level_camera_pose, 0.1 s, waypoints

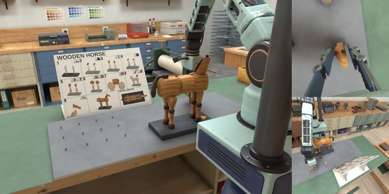R 211 410 1102, 0 100 0, -41 0 91, 41. Base. Camera 479, -1 37 93, 100 2 0
R553602526500600500459500591041 B500500500

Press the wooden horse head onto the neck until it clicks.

R553602526501600501459500591041
